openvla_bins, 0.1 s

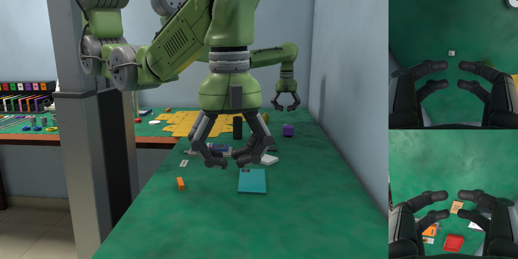R 57 57 521, 3 96 27, 99 -6 9, 14, tips 18 -15 130, 18 15 130, -18 14 130, -18 -14 130. L 408 -85 1459, 5 94 34, -96 -5 29, 15, tips 18 15 131, 18 -16 131, -18 -15 131, -18 15 131. Base. Camera 398, -3 -96 -27

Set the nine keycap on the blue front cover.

128 128 128 128 128 128 28 128 128 128 128 128 128 128 128 128 128 128 128 129 140 133 128 128 128 32 128 128 128 128 128 128 128 128 128 128 128 128 128 128 128
